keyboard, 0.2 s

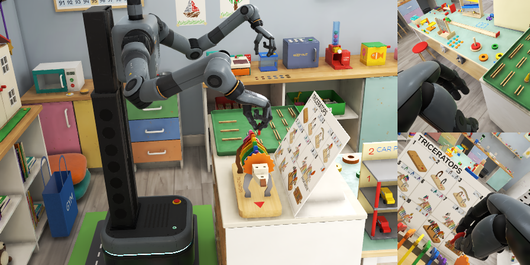R 156 550 1288, 11 99 4, 99 -11 7, 0, tips 17 39 123, 25 61 125, 6 50 122, -14 42 57. L 295 559 2235, -22 95 -24, -92 -12 36, 42, tips 17 -17 124, 26 -76 125, 6 -76 124, -13 -40 66. Base. Camera 814, -2 40 92, 100 6 0

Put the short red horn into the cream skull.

R> a3 r11 s46 e8 L> x1
